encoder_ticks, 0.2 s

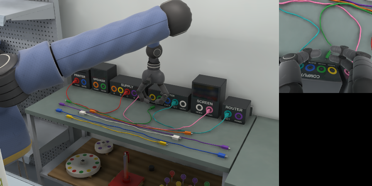R joints 109 33 -122 96 -69 16 43, 802 -219 52, -5 -1 -100, -31 95 1, 23, tips 0 -24 159, 15 22 160, -15 22 160. Torso joints 675. Base. Camera -396 -1181 824, 68 60 -42, 65 -76 -2
3290,2419,662,3141,1262,2229,2539,23,0,-24,159,15,22,160,-15,22,160,675,0,0,2048

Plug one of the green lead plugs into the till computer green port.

3291,2418,677,3137,1251,2227,2602,24,0,-24,159,15,22,160,-15,22,160,675,0,0,2048
